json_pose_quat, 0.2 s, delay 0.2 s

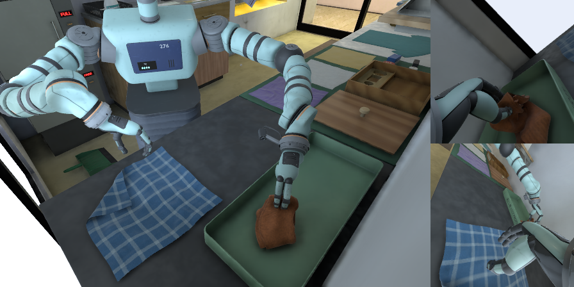R 561 -79 893, 0 0 -100, 21 98 0, 40, tips 13 13 104, 18 66 105, 3 66 106. L 771 234 860, 36 -19 -91, -81 42 -41, 5, tips 14 -31 104, 18 -49 105, 3 -48 105. Base. Camera 1064 33 1310, -75 15 -65, 21 98 -1
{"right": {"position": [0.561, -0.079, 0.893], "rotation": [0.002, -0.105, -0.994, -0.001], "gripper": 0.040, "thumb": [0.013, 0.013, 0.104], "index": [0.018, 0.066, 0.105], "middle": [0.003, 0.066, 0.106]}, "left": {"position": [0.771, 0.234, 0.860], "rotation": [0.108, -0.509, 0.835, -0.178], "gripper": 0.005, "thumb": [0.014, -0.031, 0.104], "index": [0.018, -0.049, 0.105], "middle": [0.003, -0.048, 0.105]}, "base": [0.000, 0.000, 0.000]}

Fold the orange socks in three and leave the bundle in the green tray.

{"right": {"thumb": [0.013, 0.012, 0.104]}, "left": {"position": [0.753, 0.244, 0.820], "rotation": [0.096, -0.497, 0.846, -0.165], "gripper": 0.000, "thumb": [0.014, -0.038, 0.101], "index": [0.017, -0.043, 0.103], "middle": [0.004, -0.046, 0.104]}}
